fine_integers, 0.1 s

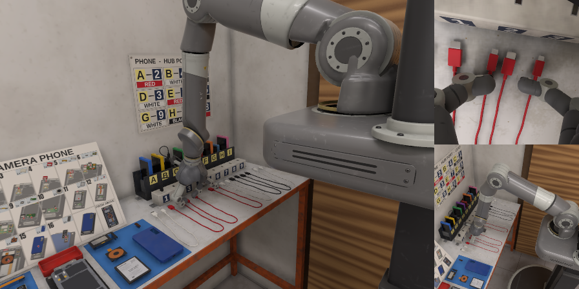R 623 -37 796, 28 -8 -96, 8 -99 10, 28, tips 0 -26 158, 30 125 157, 0 24 160, -30 125 157. Base. Camera -108 535 1267, 68 -68 -27, -72 -70 -4
62320,-3724,79558,30186,1374,4236,2750,0,-2646,15780,3034,12461,15706,0,2434,16002,-3034,12520,15656,0,0,0

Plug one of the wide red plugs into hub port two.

62328,-3719,78746,30182,1367,4251,2746,0,-2646,15787,3034,12453,15714,0,2404,15988,-3034,12500,15681,16,0,-6
